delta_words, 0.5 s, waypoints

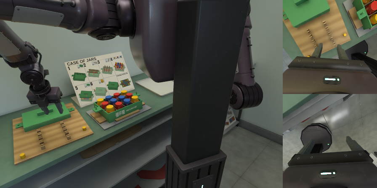R 266 544 905, 0 100 0, 95 0 32, 110. L -391 382 656, -3 94 34, 100 1 8, 49. Base. Camera 1349, -2 43 90, 100 4 0

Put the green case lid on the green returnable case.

R right 0 L left 85 down 36 away 102 tipnear 10 cw 31 tipleft 2 close 11
